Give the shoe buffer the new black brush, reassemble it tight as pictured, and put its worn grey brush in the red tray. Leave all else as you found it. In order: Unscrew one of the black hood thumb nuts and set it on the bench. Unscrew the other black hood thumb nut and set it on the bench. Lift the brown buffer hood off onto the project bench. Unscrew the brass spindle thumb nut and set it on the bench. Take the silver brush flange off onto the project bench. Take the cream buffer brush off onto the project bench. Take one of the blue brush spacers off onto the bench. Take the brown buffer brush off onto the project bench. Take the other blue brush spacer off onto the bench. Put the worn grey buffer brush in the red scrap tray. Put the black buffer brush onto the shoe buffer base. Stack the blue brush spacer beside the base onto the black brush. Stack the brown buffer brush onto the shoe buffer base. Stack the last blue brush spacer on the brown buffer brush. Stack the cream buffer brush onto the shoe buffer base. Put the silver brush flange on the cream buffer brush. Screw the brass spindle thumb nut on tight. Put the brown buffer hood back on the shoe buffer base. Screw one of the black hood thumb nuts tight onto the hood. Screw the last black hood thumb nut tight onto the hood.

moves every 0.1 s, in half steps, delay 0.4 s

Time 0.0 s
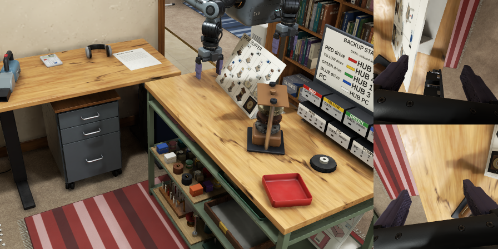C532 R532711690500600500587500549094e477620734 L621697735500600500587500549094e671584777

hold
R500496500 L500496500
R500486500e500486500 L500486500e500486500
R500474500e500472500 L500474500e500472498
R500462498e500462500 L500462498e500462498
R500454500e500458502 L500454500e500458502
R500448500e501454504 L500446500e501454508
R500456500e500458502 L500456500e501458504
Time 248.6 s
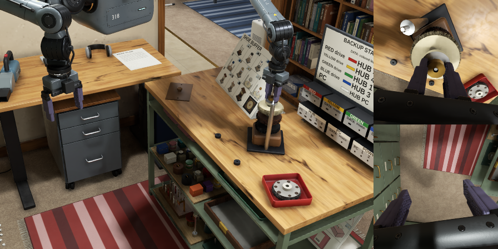C532 R415673539500600500566500575094e349583562 L597714648500600500563500422030e567612707

L500502502500618500500e502498502
L500500502500618498500e500500502
L500500502500618498500e500498502
L500500502500618498500e500498502
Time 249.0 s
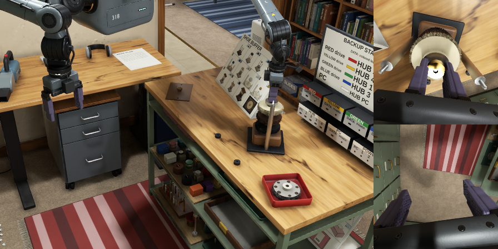C532 R415673539500600500566500575094e349583562 L598714648500600500478500402029e567607705

L501500504500618500500e500498500
L501502504500618500500e500502500
L501502504500618498500e501502504
L503502504500612498511
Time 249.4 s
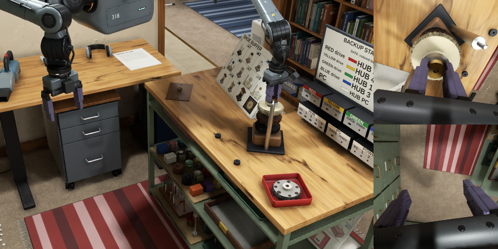C532 R415673539500600500566500575094e349583562 L597715648500600500410500456029e567606705

L503500504500592498500e501500504
L503500504500566498500
L503500504500536500500
hold
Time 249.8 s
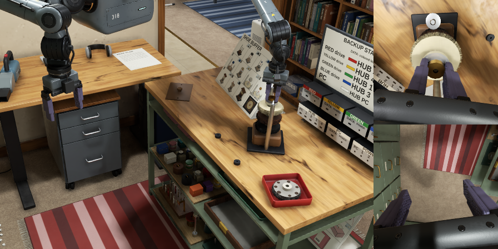C532 R415673539500600500566500575094e349583562 L597715648500600500410500543029e567606704

hold
hold
hold
L500500498
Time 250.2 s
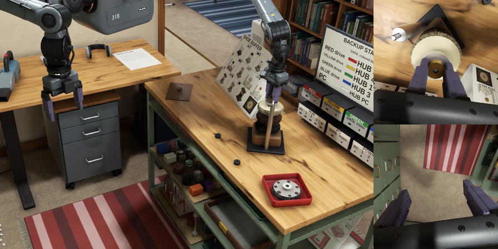C532 R415673539500600500566500575094e349583562 L597715648499600500444500583029e567606704

hold
hold
hold
L500500498500450500500
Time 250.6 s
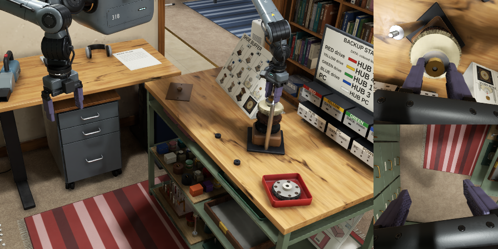C532 R415673539500600500566500575094e349583562 L598715649500600500444500583040e567606704

L500500498500400500500
L500500502502384500500
L500500502500384500500
L500500500500382500500
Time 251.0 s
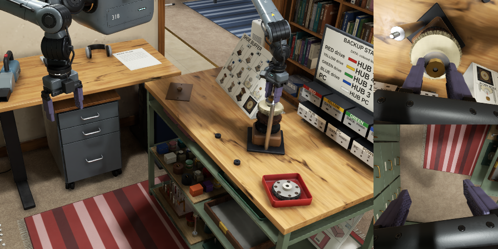C532 R415673539500600500566500575094e349583562 L598715649500600500440500580040e567606704

L500500500500382500500
L500500500500384500500
L500502502500384500500
L500502500500382500500
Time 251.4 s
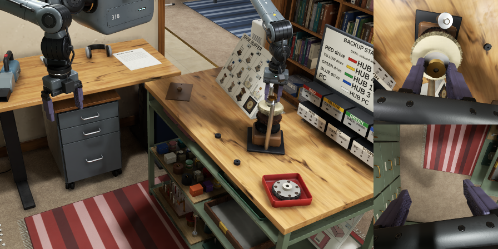C532 R415673539500600500566500575094e349583562 L598715649500600500400500504040e567611707

L500500498502382500500
L500500500502384500500e498514500
L500500500500384500500
L500500500500382500500
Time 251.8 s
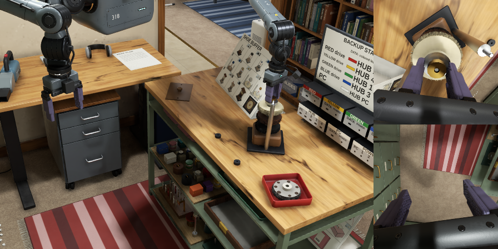C532 R415673539500600500566500575094e349583562 L598715649500600500434500424040e567616709

L500500500500382500500
L500500500500382500500e500500500
L500500500500382500500
L500500498500384500500e500500498
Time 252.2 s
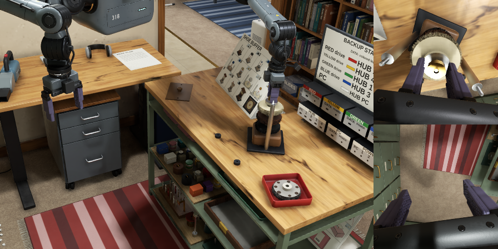C532 R415673539500600500566500575094e349583562 L598715649500600500518500402040e567620710

L500502500500384500500e498500502
L502500500500382500500e500494500
L500500502500382500500
L500498500500382500500e500500500
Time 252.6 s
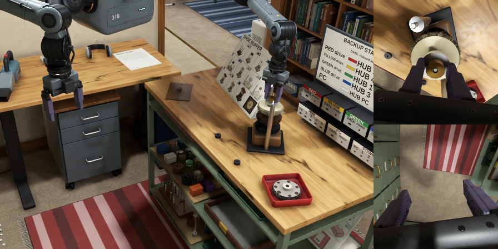C532 R415673539500600500566500575094e349583562 L597715648500600500588500453040e567622710

L500500500500382500500
L500500500500384500500e500496500
L498502500500386502460
L502498500500406500500e498504502
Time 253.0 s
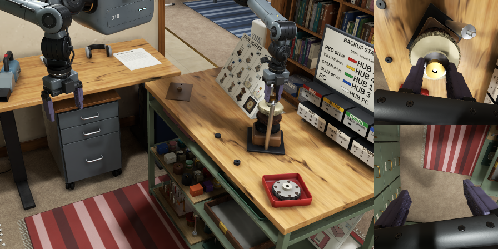C532 R415673539500600500566500575094e349583562 L598715649500600500592500540040e567623710

L500500500500434500500
L500500500500466500500
L500500500500490500500
hold
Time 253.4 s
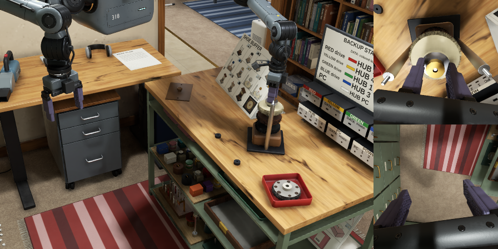C532 R415673539500600500566500575094e349583562 L598715648500600500530500596040e567623710

L500500502500500500500
hold
hold
L500500502500550500500
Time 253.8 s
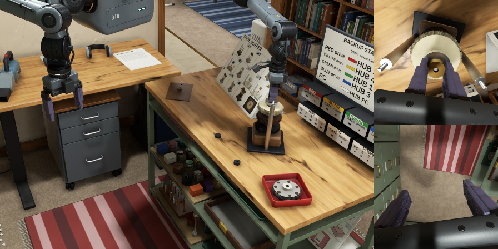C532 R415673539500600500566500575094e349583562 L598715648500600500508500600029e567624710

L500500502500598500500
L500500502500614500500e503478495
L500500502500616500500
L500500502500618500500
L501500504500618500500
L501500504500618500500e501476496
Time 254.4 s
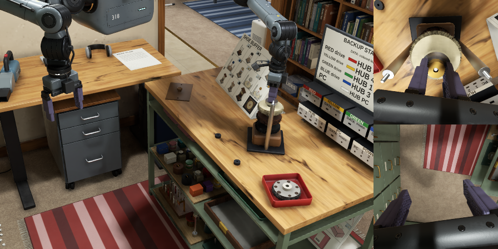C532 R415673539500600500566500575094e349583562 L598715648500600500542500591029e567623710

L501500504500618500500
L501500504500616500500
L503500504500616498500
L503500504500618498500e503472491
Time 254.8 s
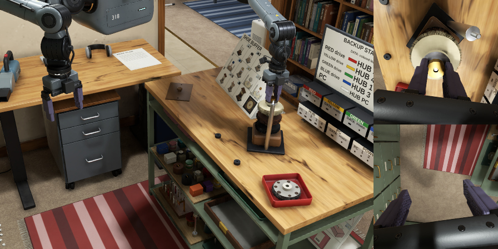C532 R415673539500600500566500575094e349583562 L597715648500600500597500525029e567618709

L503500504500618498500
L503500504500616498500
L503500504500616498500
L502500502500618498500
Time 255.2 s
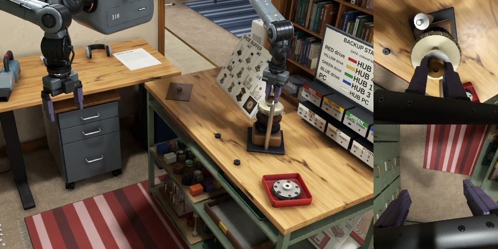C532 R415673539500600500566500575094e349583562 L597715648499600500580500441029e567614708

L500500502500622500500e502490498
L500500502500620500500e503500504
L500500502500618500500e503504504
L500500502500618500500e500504502
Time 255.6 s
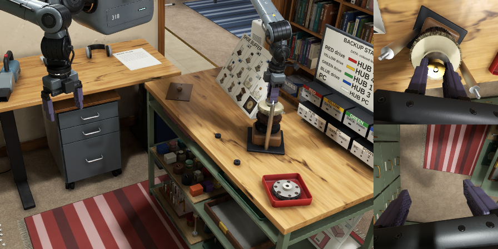C532 R415673539500600500566500575094e349583562 L597715648500600500507500400030e567609705

L500500502500620500500
L500500502500620500500e500496498
L502500502500614500500e502500502
L502500500500594500500e500508502
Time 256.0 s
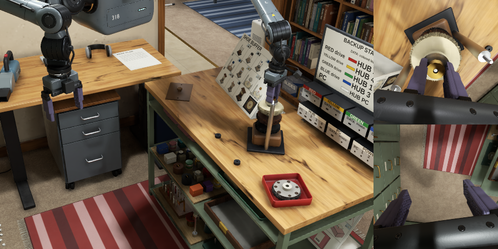C532 R415673539500600500566500575094e349583562 L597715648500600500427500432032e567608705

L502500500500568500500
L500500500500538500500
hold
hold
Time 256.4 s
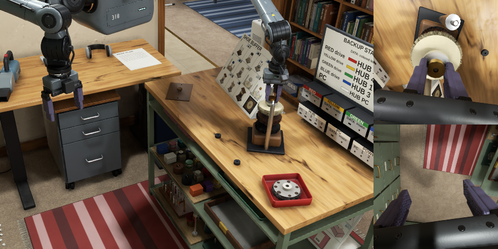C532 R415673539500600500566500575094e349583562 L597715649500600500401500513032e567608705

L500500500500500500524
L500498500
hold
hold
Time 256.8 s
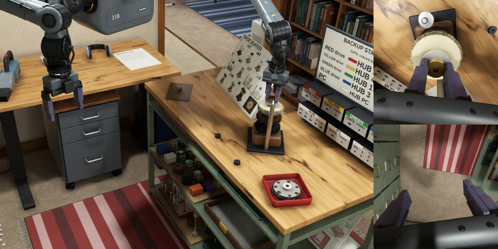C532 R415673539500600500566500575094e349583562 L598715649500600500410500544030e567608705

hold
hold
hold
hold
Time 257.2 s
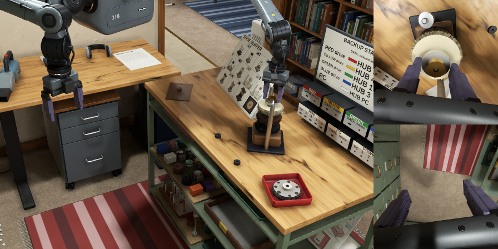C532 R415673539500600500566500575094e349583562 L598715649500600500410500544054e567608705

L498476502500490500500
L491450509500480500497
L470442533500468500500
L445452563500458500500
L428476584500456500500
L420502591500456502500
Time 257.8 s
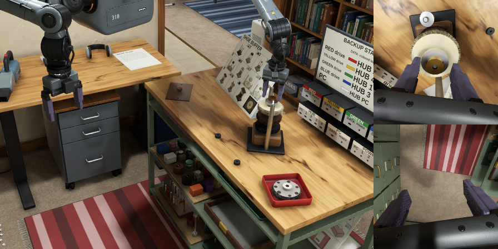C532 R415673539500600500566500575094e349583562 L597711649500600500408500539054e567607706

L415526594500456502500e483518604
L417538593500456500500e478520594
L418542591500456502500e473526591
L420542591500458502500e468528584
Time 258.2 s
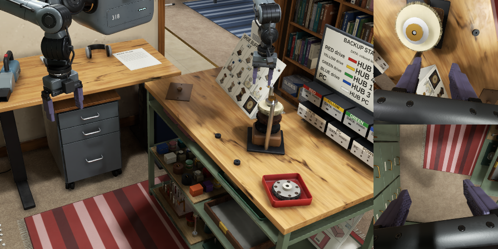C532 R415673539500600500566500575094e349583562 L584703663501600500400501510051e567602725

L418544591500458502500e460530587
L418542589500456500500e452532588
L418542591500456500500
L420542591500458500500
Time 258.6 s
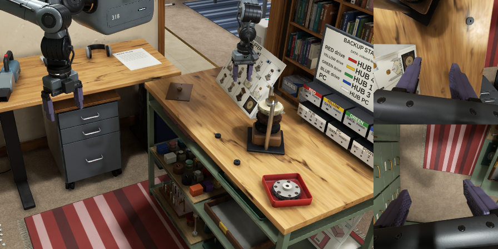C532 R415673539500600500566500575094e349583562 L566711684500600500403500476051e562607746

L420542591500458500500
L418542591500458502500
L418542591500458502500e434488562
L420542591500456500500e441472551
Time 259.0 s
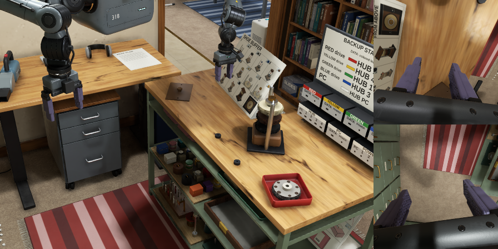C532 R415673539500600500566500575094e349583562 L548720704500600500416500446051e552614765

L420542591500456500500e455464537
Re500498500 L420542591500458500500e474462518
L420542591500458500500e494472503
L422542590500458498500e514490488
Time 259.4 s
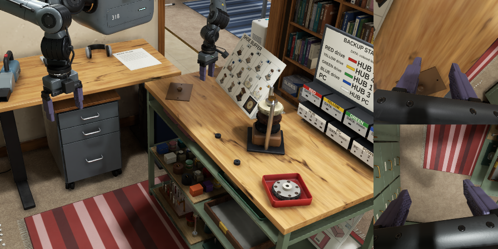C532 R415673539500600500566500575094e349583562 L530730724500600500438500421051e537614781

L428548584498460498500e529522479
L436556572498466500500e531554477
L458558545500478500500
L479554519500490500500
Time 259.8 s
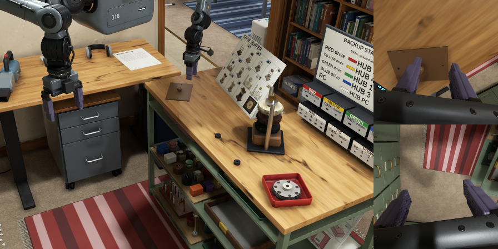C532 R415673539500600500566500575094e349583562 L512739744500600501467500405051e531607785

L495532505
hold
hold
hold
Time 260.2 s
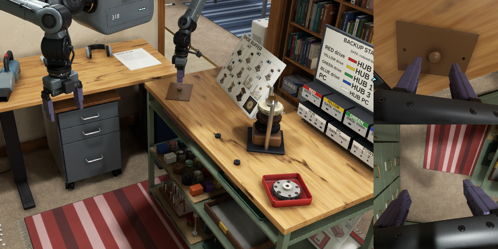C532 R415673539500600500566500575094e349583562 L500752757500600500488500401051e537616781

L500518498
L498538500
L496544501
L498542500
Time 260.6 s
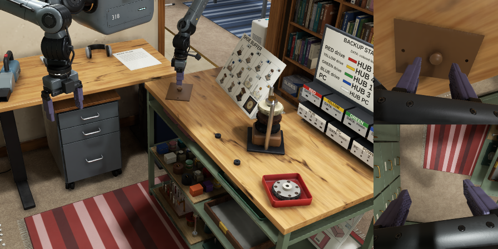C532 R415673539500600500566500575094e349583562 L500754757500600500489500401051e538621779

L500534500
L502524500
hold
L500502500
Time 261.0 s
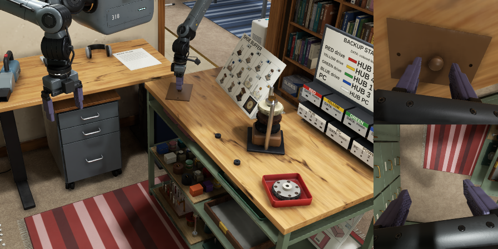C532 R415673539500600500566500575094e349583562 L499762757500600500488500401051e539627777

hold
L500500500500500500460
L500502500500500500460
L500502500500500500460
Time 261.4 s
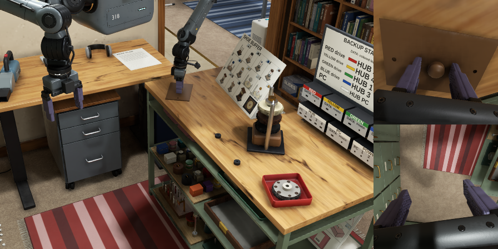C532 R415673539500600500566500575094e349583562 L500766757500600500489500401051e540632775

hold
L500500500500500500460
hold
hold
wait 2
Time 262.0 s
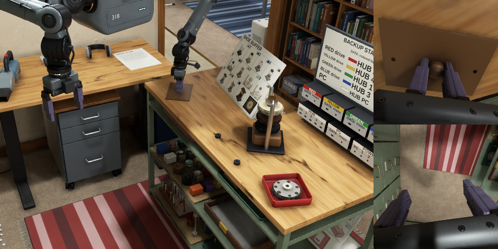C532 R415673539500600500566500575094e349583562 L499766757500600500489500401027e540633775

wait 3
L502474498
L507446491
L530428471
L552422444
L567426423
L574436414
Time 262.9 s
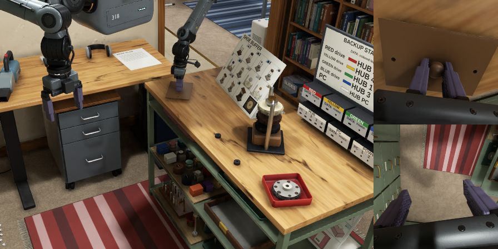C532 R415673539500600500566500575094e349583562 L500763757500600500489500401027e539631775

L578442412
L582442409
L580440411
L580440411
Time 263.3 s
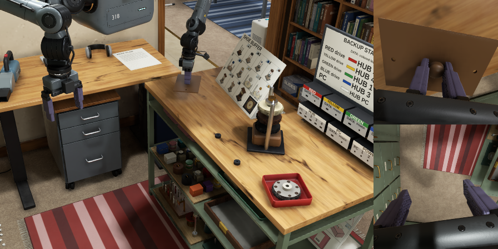C532 R415673539500600500566500575094e349583562 L512746744500600500489500401027e537614780

L580442411
L580444411
L580444411
L578442412
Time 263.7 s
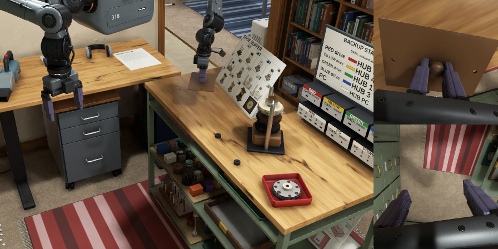C532 R415673539500600500566500575094e349583562 L529733724500600500489500401027e538611780

L580442411
L580442409e548518428
L580442409e549504420
L580440409e548484414
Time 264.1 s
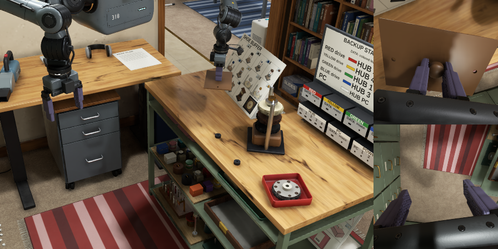C532 R415673539500600500566500575094e349583562 L547721704500600500489500401027e546617772

L580444409e545464410
L581448407e540450405
L585454406e535442398
L585458404500502498500e524436391
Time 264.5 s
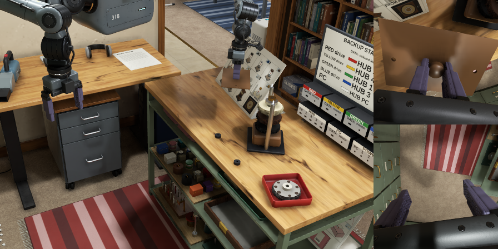C532 R415673539500600500566500575094e349583562 L565708685499600500489500401027e556621757

L583470407e513438387
Re500496500 L578486414e505444384
L554512441e499474411
L526536470e499504454
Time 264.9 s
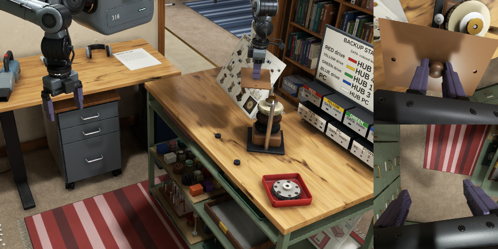C532 R415673539500600500566500575094e349583562 L583697664499600500489500401027e566611735

L505536495e500512486
hold
L500500500
hold
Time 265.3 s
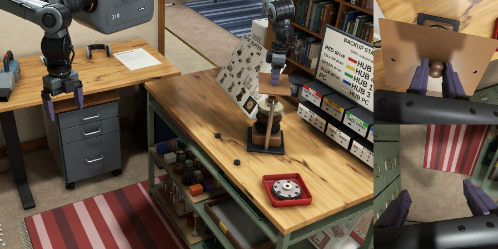C532 R415673539500600500566500575094e349582562 L598696648500600500488500401027e567601711

L498502500
L498510500
L498520500
L498524500
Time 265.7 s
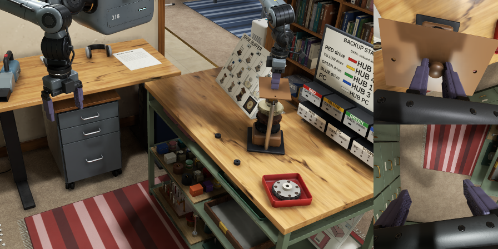C532 R415673539500600500566500575094e349583562 L598699648500600500488500401027e567602709

L500522500
L502522502
L502520502
L502512500
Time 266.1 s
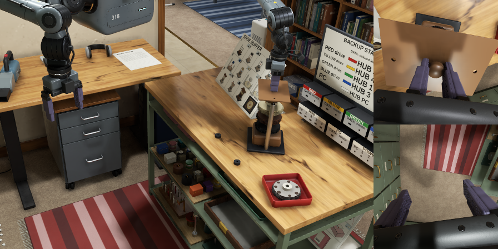C532 R415673539500600500566500575094e349583562 L597703648500600500488500401027e567603709

hold
hold
L500502500500500500525
L500500500
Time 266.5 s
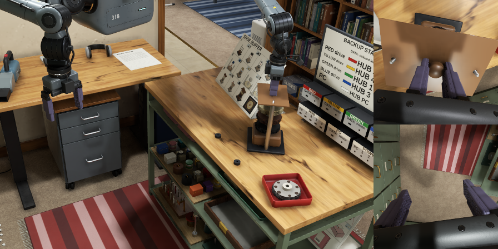C532 R415673539500600500566500575094e349583562 L597707648500600500488500401027e567606708

hold
hold
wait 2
L500500500
hold
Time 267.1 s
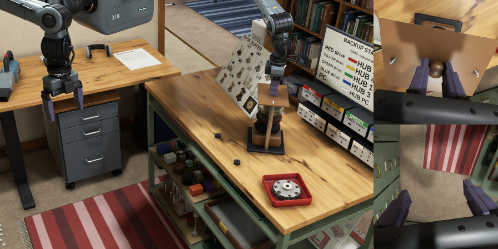C532 R415673539500600500566500575094e349583562 L598707648500600500487500401027e568606708

hold
L496476501
L486454502
L452464505
L411494511
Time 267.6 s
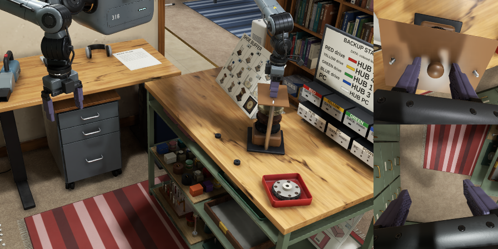C532 R415673539500600500566500575094e349583562 L598707648500600500487500401052e568606708

L389526513
L387550513500498500500e500522516
L395568512e500530500
L405580512e503542491
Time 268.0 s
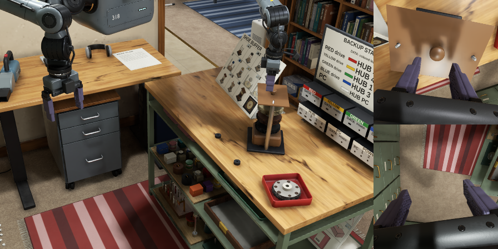C532 R415673539500600500566500575094e349583562 L590701649500600500487500401052e568603712

L410590509e500550484
L417596510500498502500e496556476
L430606508e493564469
L448614506e489570467
